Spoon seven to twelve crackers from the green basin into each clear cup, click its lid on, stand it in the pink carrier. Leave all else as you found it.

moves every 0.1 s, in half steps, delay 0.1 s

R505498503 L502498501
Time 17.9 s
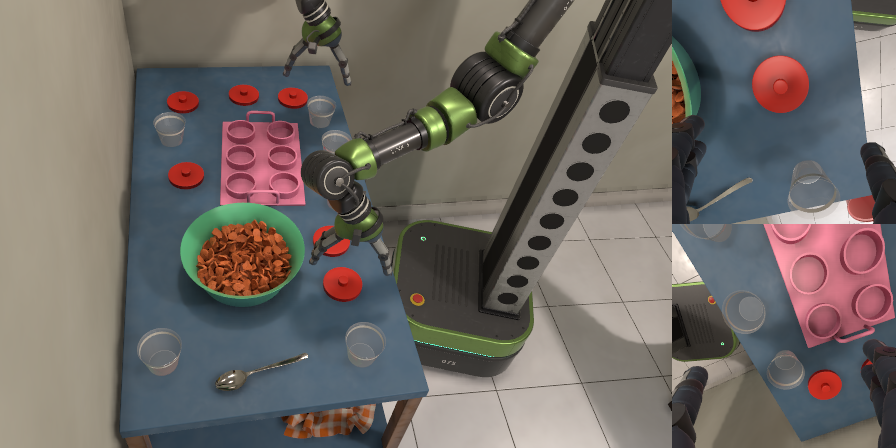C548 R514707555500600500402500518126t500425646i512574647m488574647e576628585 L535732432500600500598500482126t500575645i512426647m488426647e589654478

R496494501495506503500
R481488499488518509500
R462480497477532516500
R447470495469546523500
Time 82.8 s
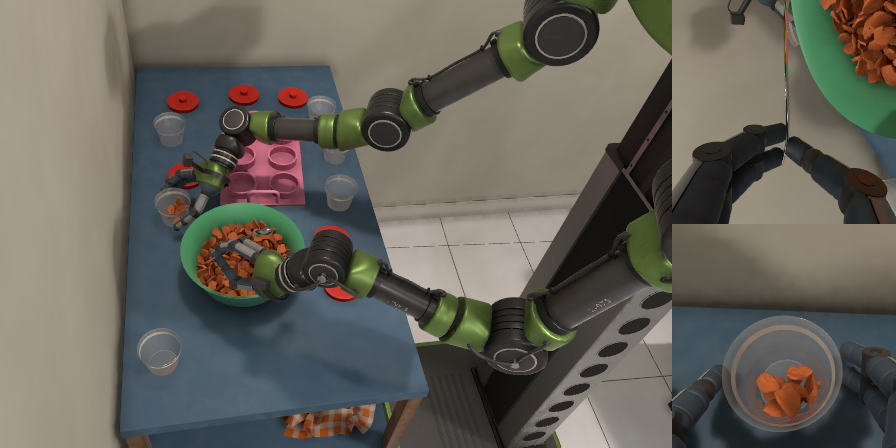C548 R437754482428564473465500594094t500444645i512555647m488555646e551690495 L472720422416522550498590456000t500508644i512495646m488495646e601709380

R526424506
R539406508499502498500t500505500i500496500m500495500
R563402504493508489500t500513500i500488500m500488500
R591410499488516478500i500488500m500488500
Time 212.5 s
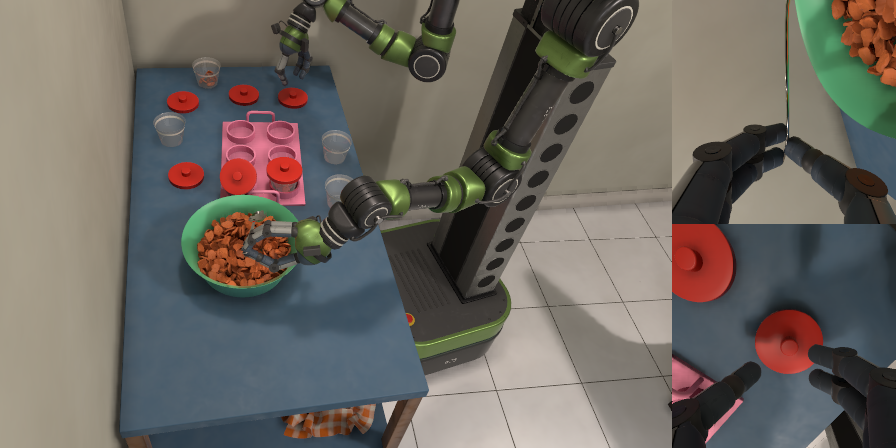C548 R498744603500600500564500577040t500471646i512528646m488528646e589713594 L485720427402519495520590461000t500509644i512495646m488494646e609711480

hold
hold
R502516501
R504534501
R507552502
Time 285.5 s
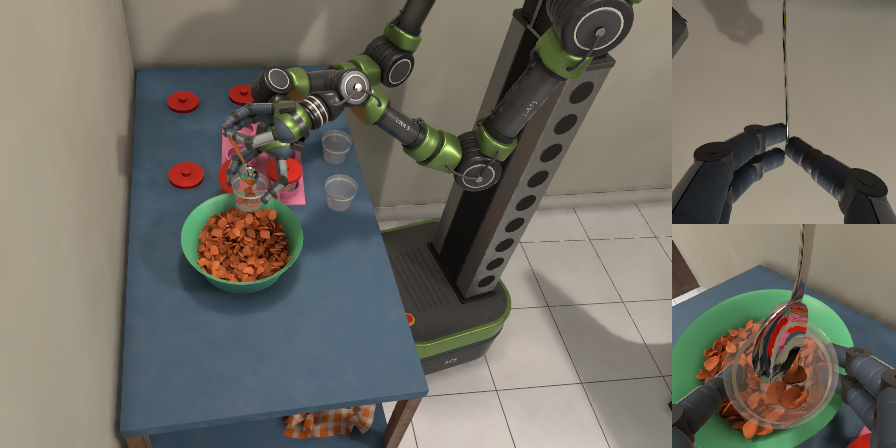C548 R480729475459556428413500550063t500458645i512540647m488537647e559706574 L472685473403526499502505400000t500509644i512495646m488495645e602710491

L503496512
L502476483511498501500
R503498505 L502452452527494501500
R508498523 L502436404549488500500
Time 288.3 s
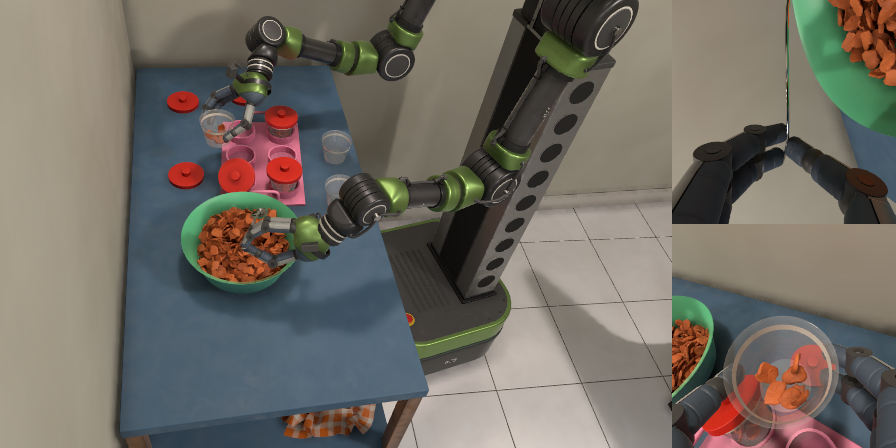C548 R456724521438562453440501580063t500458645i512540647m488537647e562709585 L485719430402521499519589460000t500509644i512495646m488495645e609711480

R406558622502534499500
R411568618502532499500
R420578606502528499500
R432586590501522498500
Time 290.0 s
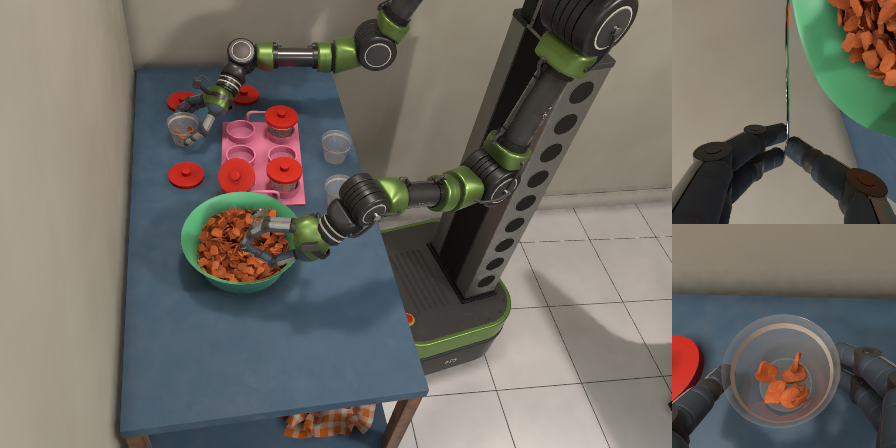C548 R432754551428564473465500594085t500448645i512550647m488549647e551706591 L485719430402521499519589460000t500509644i512495646m488495645e609711480

hold
hold
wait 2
R509476504
R516452506
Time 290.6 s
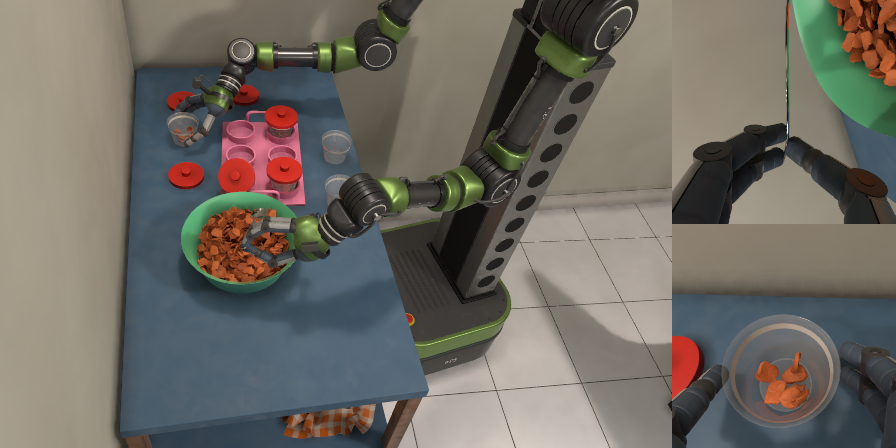C548 R432754551428564473465500594093t500444645i512555647m488554647e551706591 L485719430402521499519589460000t500509644i512495646m488495645e609711480

R526422512499500498500
R534408520498504494500t500505500i500496500m500496500
R546420544496514478500t500513500i500489500m500489500
R554444571496526460500i500489500m500489500
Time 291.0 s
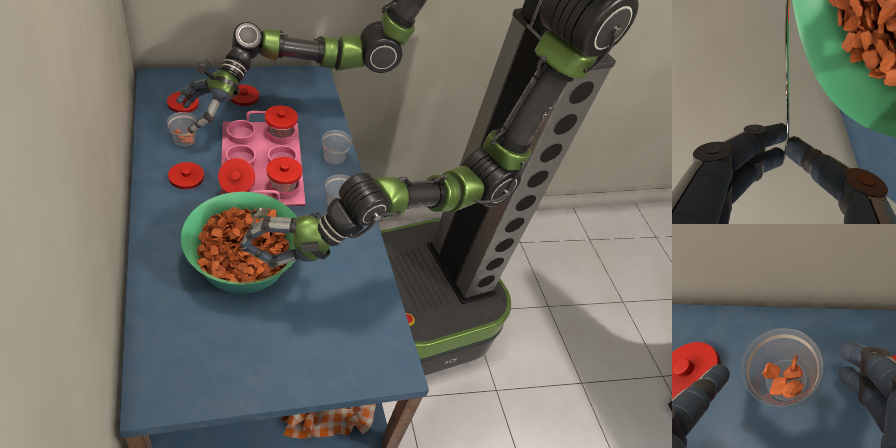C548 R436742553429565474466501594090t500446645i512553647m488553647e555707591 L485719430402521499519589460000t500509644i512495646m488495645e609711480

R560476596496536445500t500513500i500488500m500488500
R561498608497544439500t500512500i500488500m500488500
R562512612497548439500t500512500i500488500m500488500
R562516612497552439500t500511500i500488500m500488500
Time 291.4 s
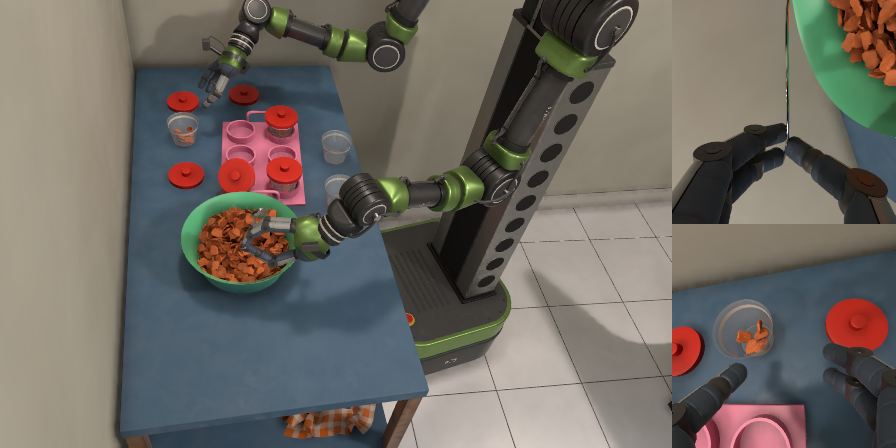C548 R446738569448584485488510599060t500462645i512539647m488539647e558708594 L485719430402521499519589460000t500509644i512495646m488495645e609711480

R560518611497554441500t500502500i500498500m500498500
R559518607499556442500t500506499i500495499m500495499
R555516601500556446500t500501500i500499500m500499500
R553514594500554451500t500504499i500496499m500496499
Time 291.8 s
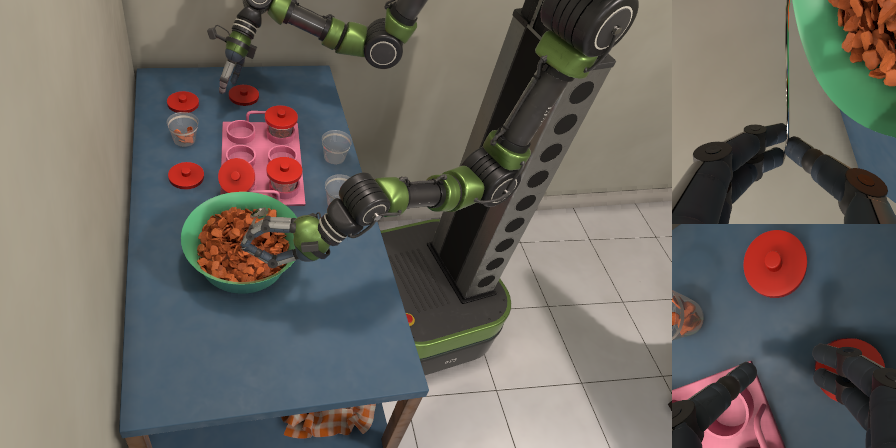C548 R456742588476597496523510597045t500469645i512532647m488531647e558708597 L485719430402521499519589460000t500509644i512495646m488495645e609711480

R545512577500544461500t500501500i500497500m500497500
R534508557501534471500t500502500i500498500m500498500
R521504534502520483500t500505500i500496500m500496500
R510500514502510491500t500501500i500499500m500499500
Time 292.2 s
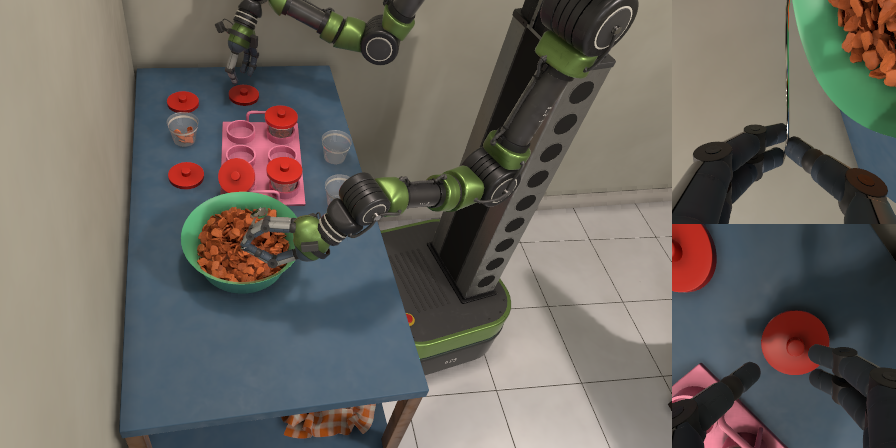C548 R463744601498600499548502588040t500472645i512529646m488528646e556708600 L484719430402521499519589460000t500509644i512495646m488495645e609711480

R505500505t500499500
hold
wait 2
R502514499
R502532499
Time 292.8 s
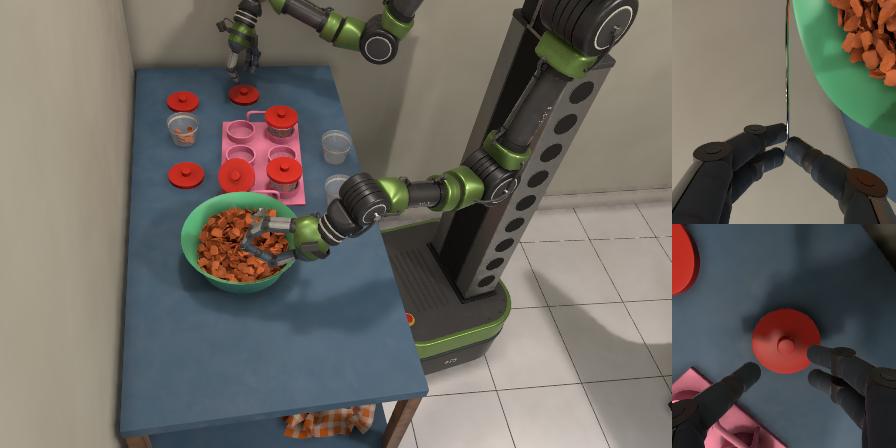C548 R464744602500600500550500587039t500472645i512527646m488527646e556707601 L484719430402521499519589460000t500509644i512495646m488495645e609711480

R504552499
R504560499
R504556499
R504546499
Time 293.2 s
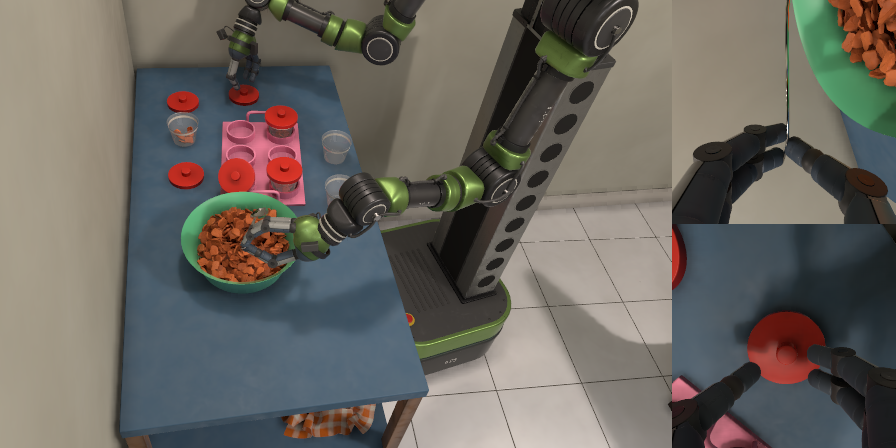C548 R464753602500600500550500587039t500472645i512528646m488527646e558708600 L485719430402521499519589460000t500509644i512495646m488495645e609711480

R502528499
hold
hold
Rt500503500i500496500m500496500
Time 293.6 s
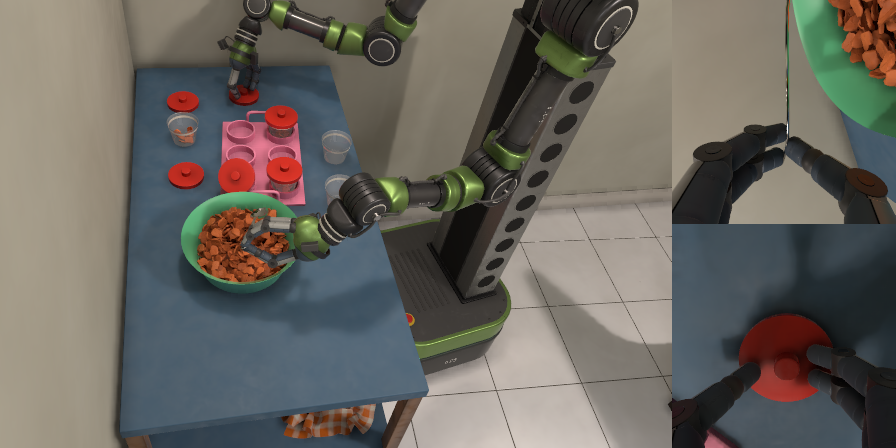C548 R465757602500600500550500587039t500472645i512528646m488527646e558708600 L485719430402521499519589460000t500509644i512495646m488495645e609711480

Rt500504500
hold
Rt500504500i500496500m500496500
Ri500496501m500496501
Rt500503501
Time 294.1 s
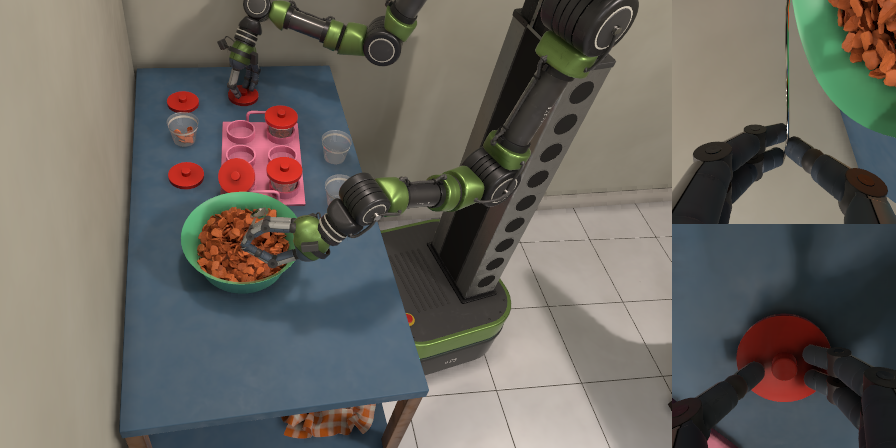C548 R465757601500600500550500587031t500475645i512524646m488524646e558708600 L485719430402521499519589460000t500509644i512495646m488495645e609711480

Rt500503500i500496500m500496500
Rt500504501i500495500m500495500
Rt500505500i500494500m500494500
hold
Rt500505500i500495500m500495500
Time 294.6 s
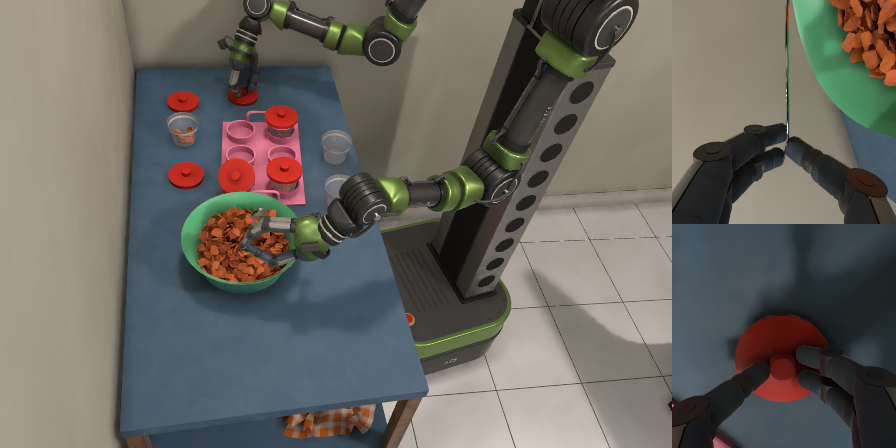C548 R464757601500600500550500587021t500480646i512518647m488518647e558708600 L485719430402521499519589460000t500509644i512495646m488495645e609711480

Rt500503500i500494500m500494500
Rt500499500
Rt500502499i500499499m500499499
Rt500514494i500491496m500492496
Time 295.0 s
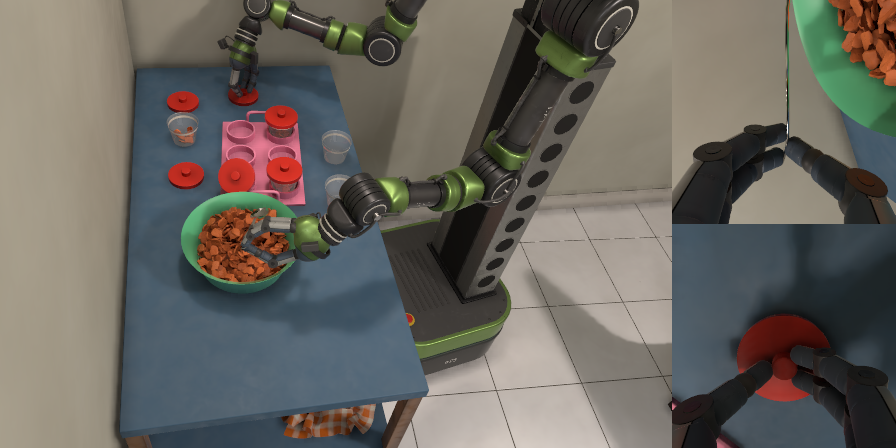C548 R465757602500600500550500587014t500481646i512514647m488513647e558708600 L485719430402521499519589460000t500509644i512495646m488495645e609711480

Rt500526488i500484492m500484492
Rt500531483i500477489m500477489
Rt500529484i500477489
hold
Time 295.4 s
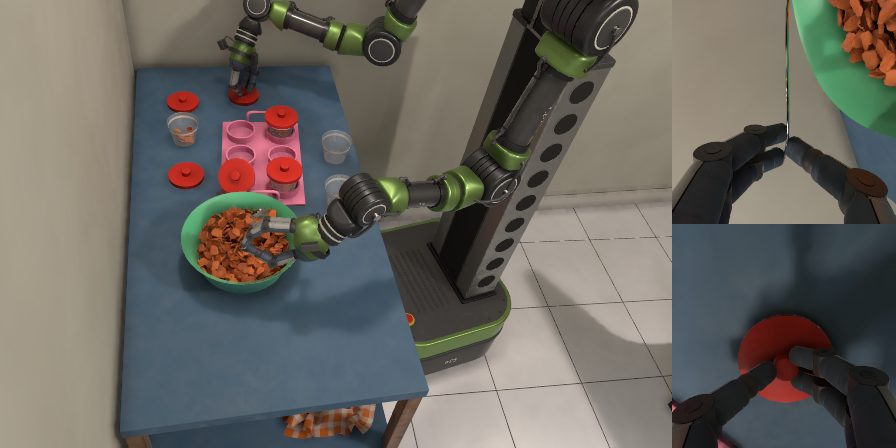C548 R464757601500600500550500587010t500486644i512513646m488512646e558708600 L484719430402521499519589460000t500509644i512495646m488495645e609711480

Rt500527485
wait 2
R502478501
R499458498
R485436481498502501500
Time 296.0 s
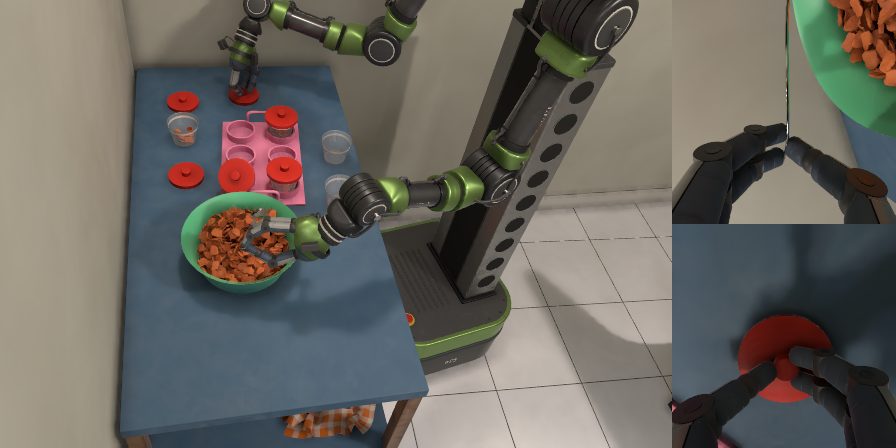C548 R465757601500600500550500587009t500486644i512513646m488512646e558708600 L485719430402521499519589460000t500509644i512495646m488495645e609711480

R469426459496502501500
R446428429492504502500
R432438406491504504500
R421448388491502504500
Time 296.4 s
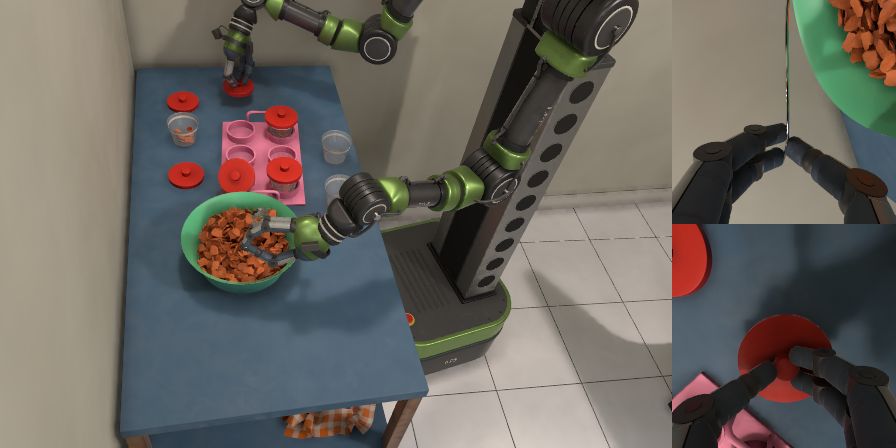C548 R460746596500600498551502586009t500486644i512513646m488512646e553707599 L485719430402521498519589460000t500509644i512495646m488495645e609711480

R422456382493500504500
R429464386495498503500
R440472398497498505500
R454480419499496504500
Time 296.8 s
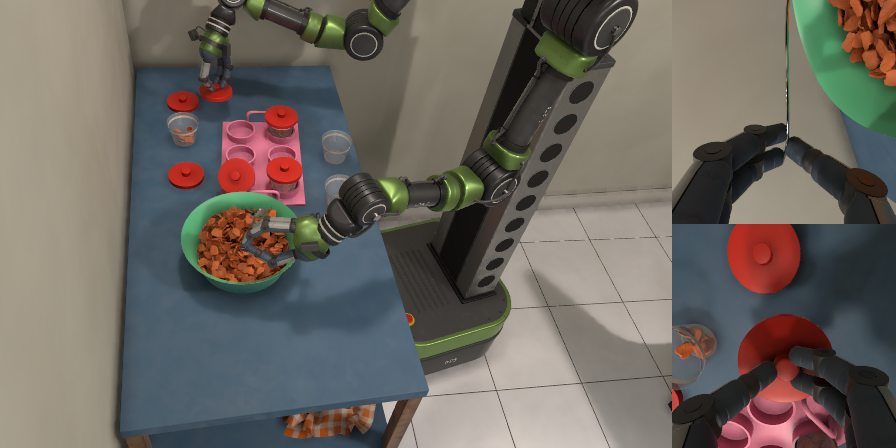C548 R447738577498600494551506586009t500486644i512513646m488512646e542701595 L484719430402521498519589460000t500509644i512495646m488495645e609711480

R466486441
R481492466
R492496484
hold
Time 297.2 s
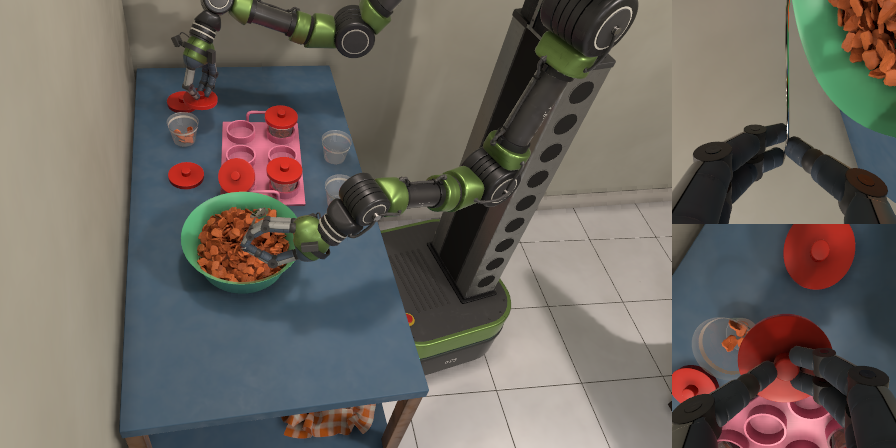C548 R440736565497600494550507586009t500486644i512513646m488512646e536697590 L485719430402521498519589460000t500509644i512495646m488495645e609711480

Lt500475485i500521488m500523487
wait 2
R495500489497500503500
R486502477493500506500
R475504459489500507500
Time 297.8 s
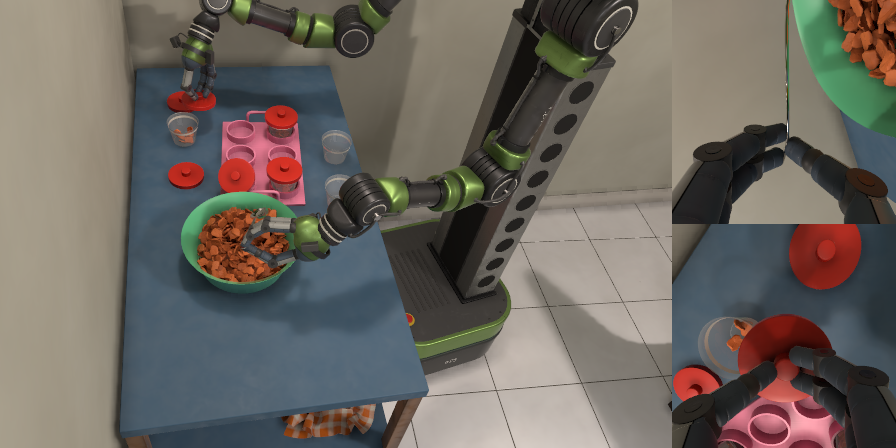C548 R440736564496600493550508586009t500486644i512513646m488512646e536697590 L485719430402521499519589460000t500509644i512495646m488495646e609711480

R468506450487500507500
R468512448489500507500
R474516455491500506500
R484518471
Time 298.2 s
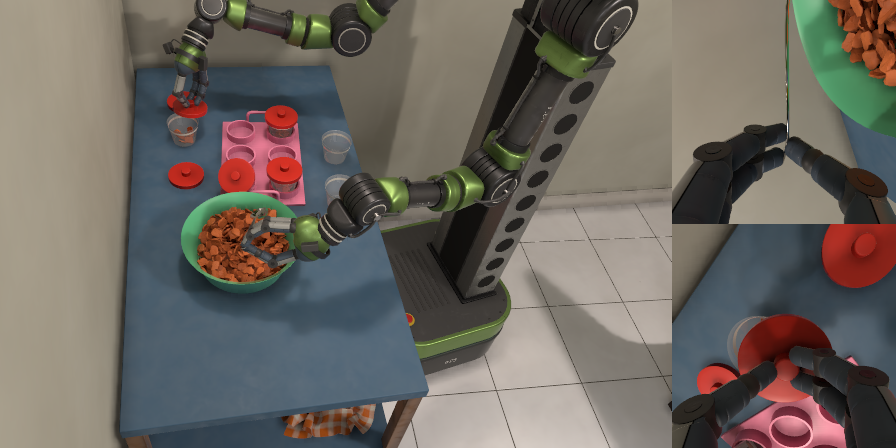C548 R435737556493599487549515586009t500486644i512513646m488512646e533695588 L485719430402521498519589460000t500509644i512495646m488495646e609711480

R494518485
R499514496
R499510498t500526486i500476488m500477488
R498504494
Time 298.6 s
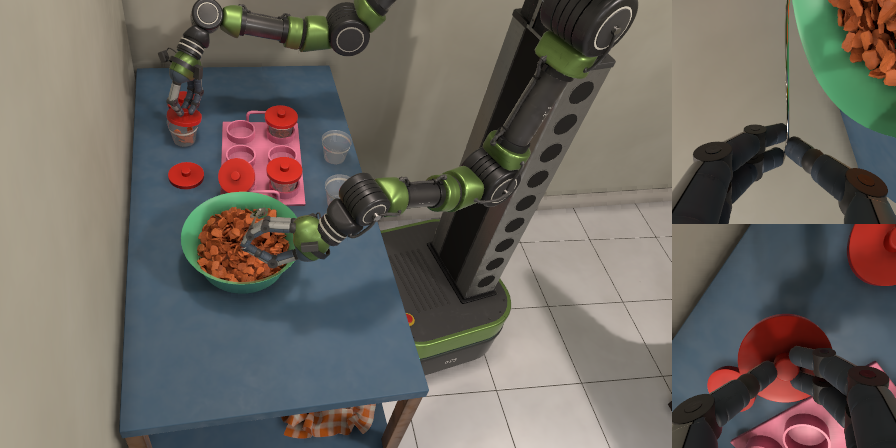C548 R432741552491598485549517585009t500486644i512513646m488512646e532694587 L485719430402521499519589460000t500509644i512495646m488495646e609711480

R495500489
R492498486
R492498486
R493500489506500498500
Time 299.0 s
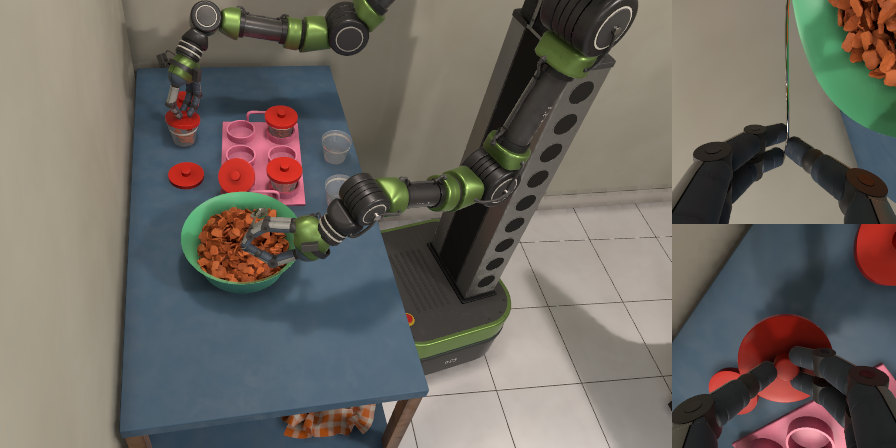C548 R431741551491598485549517585009t500486644i512513646m488512646e531694586 L485719430402521499519589460000t500509644i512495646m488495646e609711480

R496502493511500495500
R498504494516500490500
R498506494517500487500
R498510494517500487500
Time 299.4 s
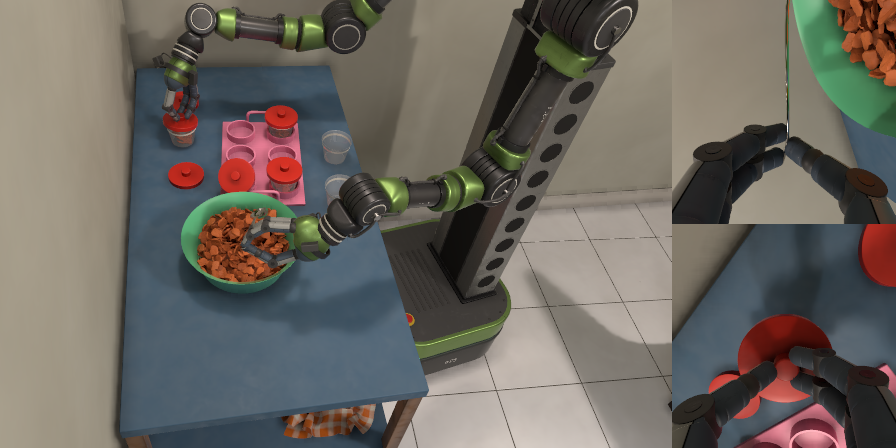C548 R430742549493599490549512586009t500486644i512513646m488512646e528691584 L485719430402521498519589460000t500509644i512495646m488495646e609711480

R499512496516500490500
R501514498
R504518499
R504524501
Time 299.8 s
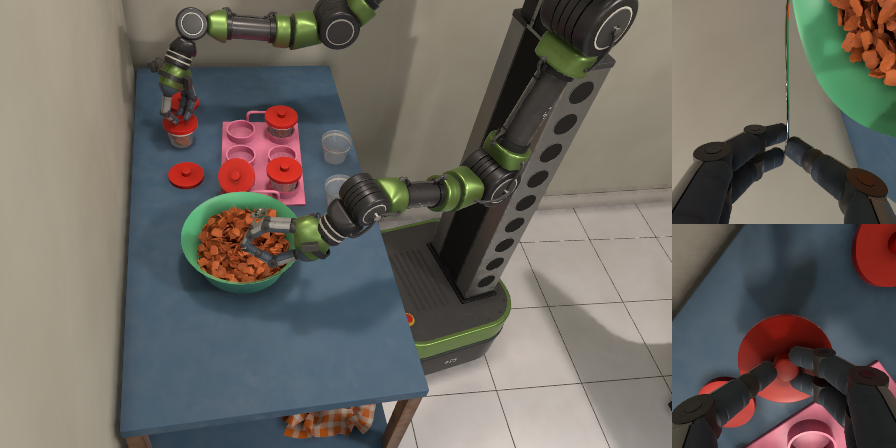C548 R430743548500600499550501587009t500486644i512513646m488512646e524687581 L485719430402521498519589460000t500509644i512495646m488495646e609711480

R505530503
R505534503
R505536505t500528485i500478490m500478490
R505538505
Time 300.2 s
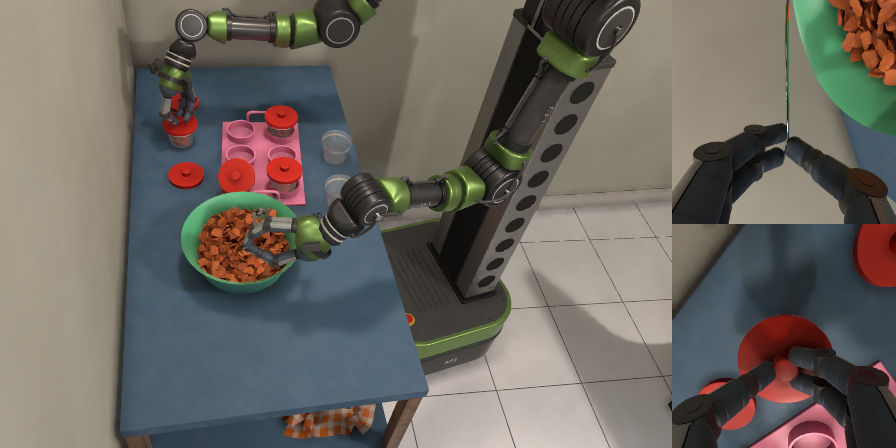C548 R430744548499600500550501587009t500485644i512512645m488512645e523686581 L485719430402520499519590460000t500509644i512495646m488495646e609711480

hold
hold
hold
R505518503
R502500501
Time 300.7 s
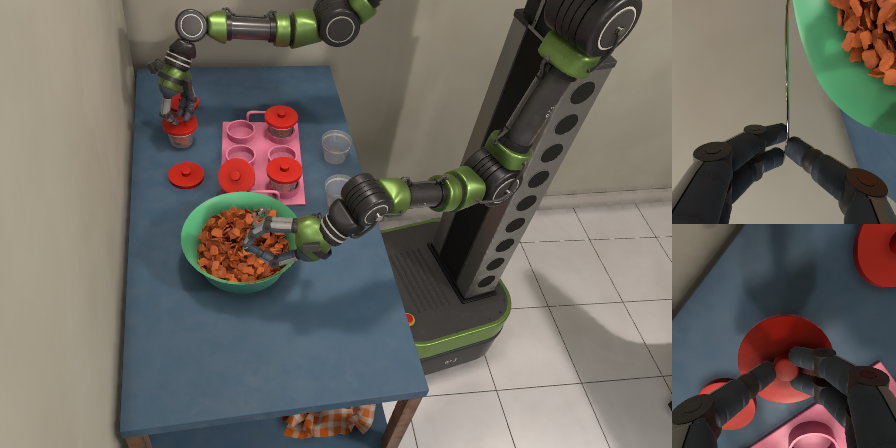C548 R429744548499600500550501587009t500486644i512513645m488512645e522685581 L485719430402520499519590460000t500509644i512495646m488495646e608711480

R502488501
R502474501
R504450501
R511428501
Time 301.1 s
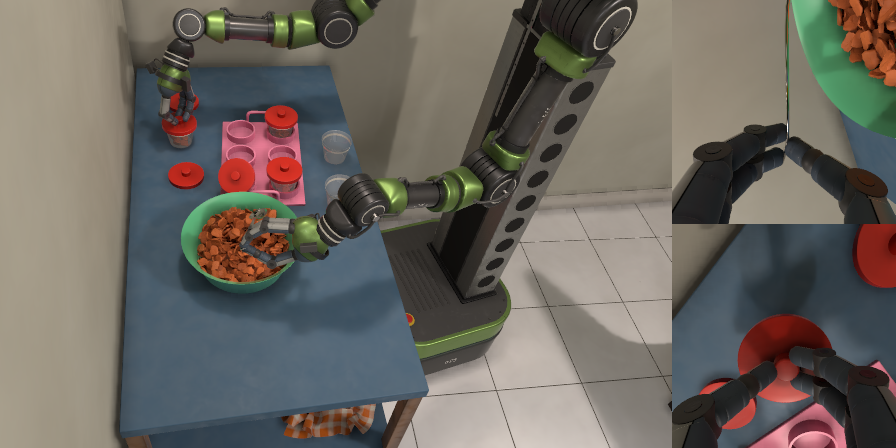C548 R429743548501600500550500587009t500486644i512513646m488512646e523686581 L484720430402521499520589460000t500509644i512495646m488495646e609711480

R537418509
R569422517
R609440530
R637460535
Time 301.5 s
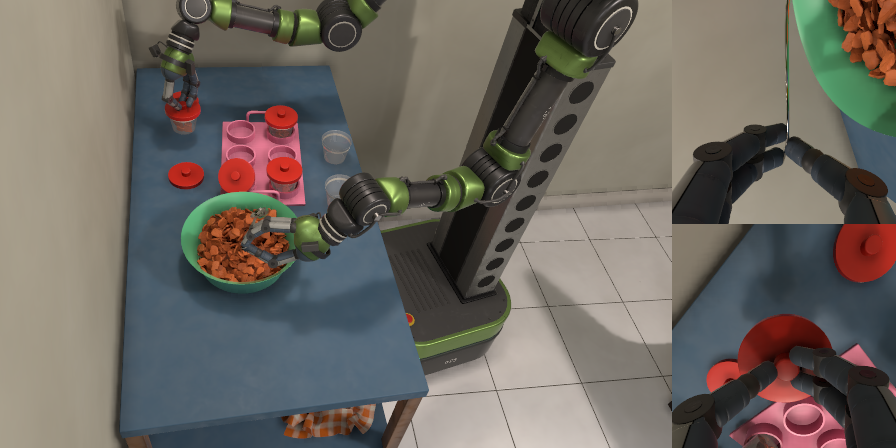C548 R434731549500600500550501587009t500486644i512513646m488512646e527689582 L485719430402521499519589460000t500509644i512495646m488495646e609711480

R648486538
R641502534
R613512529
R584514520
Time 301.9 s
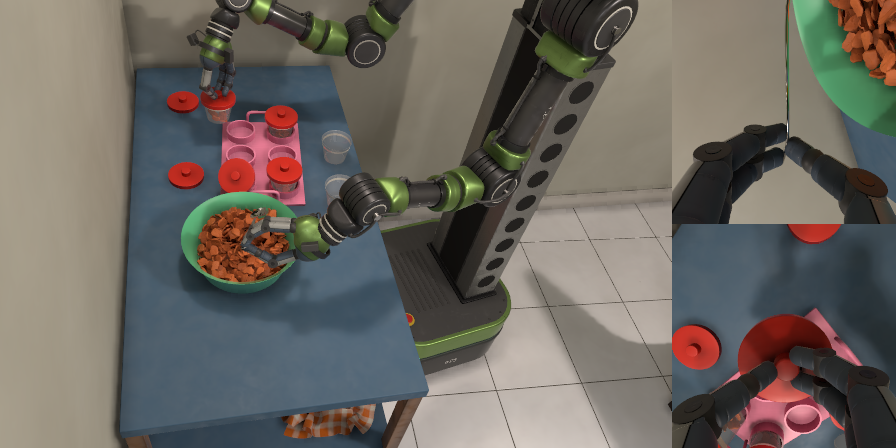C548 R456726555499600499550501587009t500486644i512513646m488512646e545702586 L485719430402520499519589460000t500509644i512495646m488495646e609711480

R549510512
hold
Rt500527485i500476488m500477488
hold
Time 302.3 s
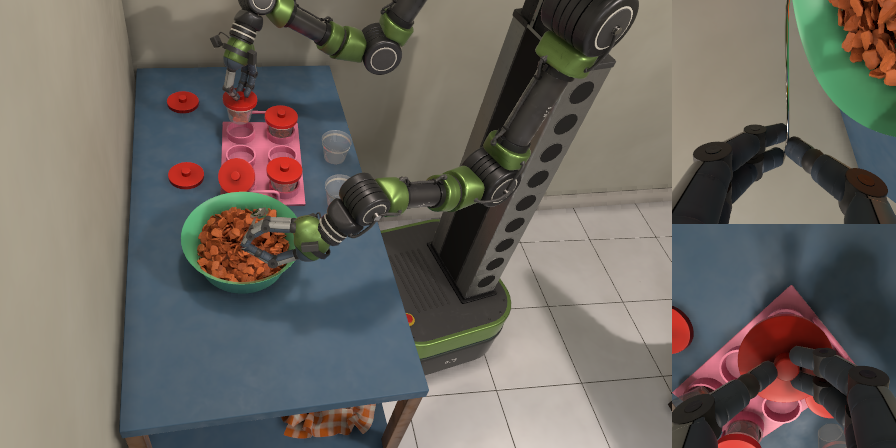C548 R467728558500600500550501587009t500486644i512513646m488512646e554707588 L485719430402521499519589460000t500509644i512495646m488495646e609711480

hold
R502522501
R502544501
R502562501
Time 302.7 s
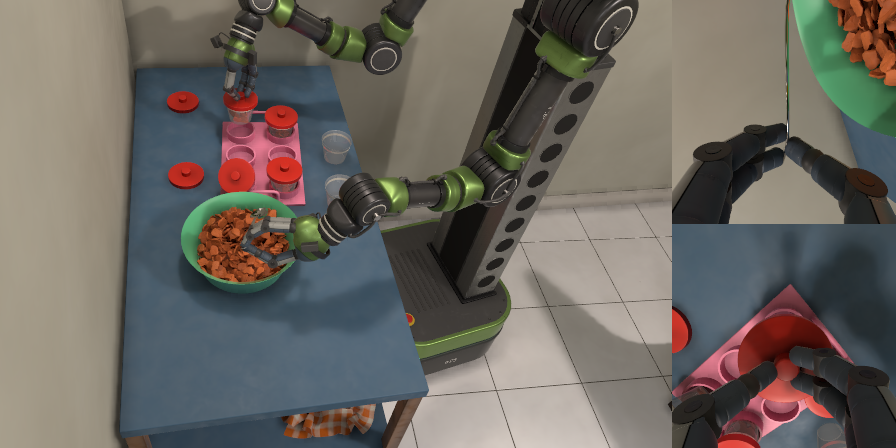C548 R467729558500600500550500587009t500486644i512513646m488512646e554707588 L485719430402521499519589460000t500509644i512495646m488495646e609711480

R502562499
R502552499
R502538499t500521490i500482492m500482492
R502520501t500507497i500494498m500494498
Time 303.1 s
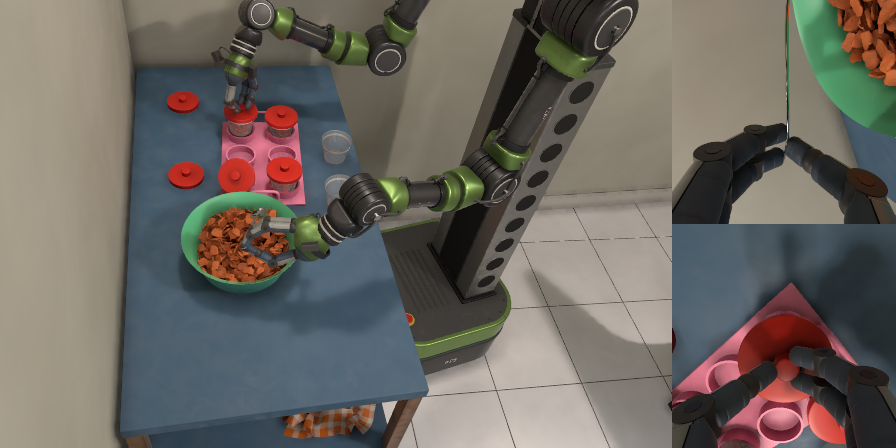C548 R467739558500600500550500587009t500486644i512513646m488512646e557708589 L485719430402521499519589460000t500509644i512495646m488495646e609711480

Rt500499500i500501500m500501500
Rt500498500i500502500m500502500
Rt500497500i500503500m500503500
Rt500497500i500504500m500504500
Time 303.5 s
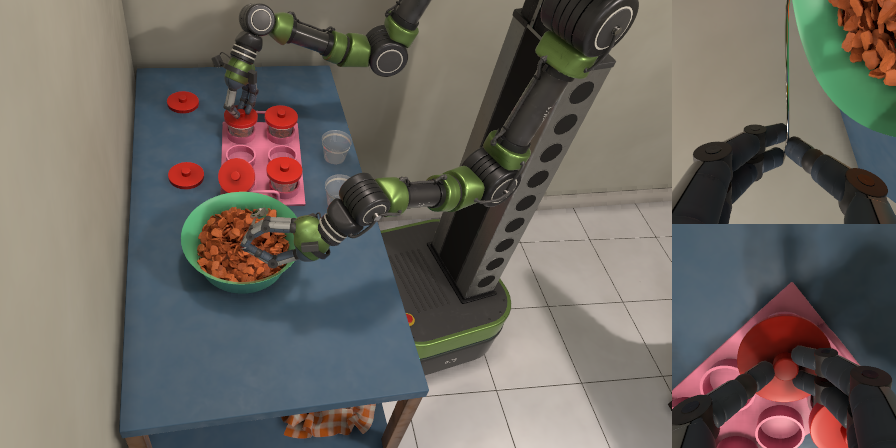C548 R467742558500600500550500587014t500483644i512515646m488514646e558708589 L485719430402521499519589460000t500509644i512495646m488495646e609711480

Rt500490501i500511500m500512500
Rt500488501i500509500m500510500
Rt500491501
Rt500497500i500505500
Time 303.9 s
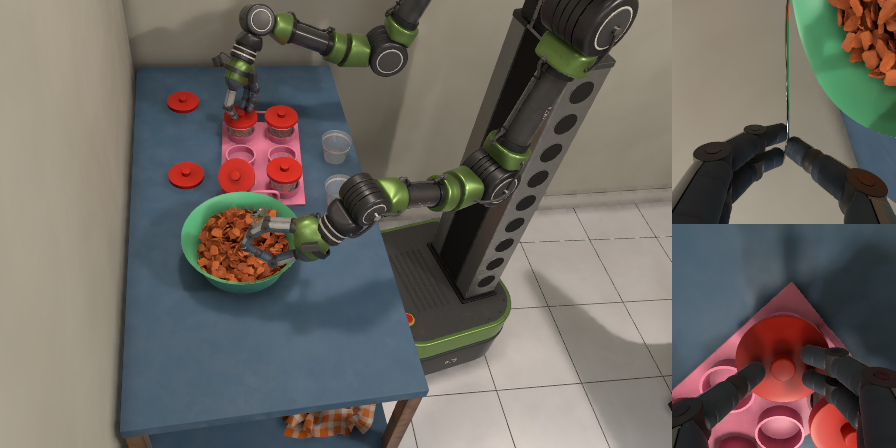C548 R467742558500600500550500587033t500474645i512523646m488524646e558708589 L485719430402521499519589460000t500509644i512495646m488495646e609711480

Rt500501500i500502500
Rt500501500i500500501
Rt500503500i500496500m500497500
Rt500506499i500494499m500494499
Rt500500501i500501500m500501500
Ri500502500
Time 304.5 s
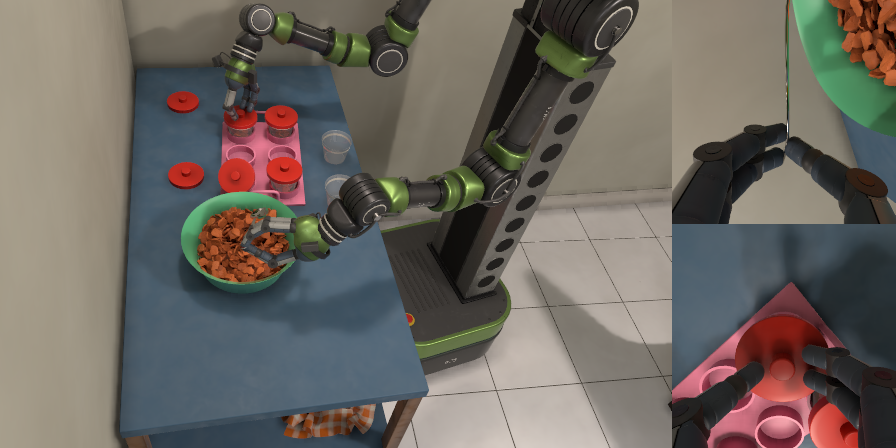C548 R467742558500600500550500587029t500476645i512522646m488522646e558708589 L485719430402521499519589460000t500509644i512495646m488495646e609711480

Rt500497501
R502488499
R502466499t500498500
R510444497500492508500t500491499i500509500m500508500
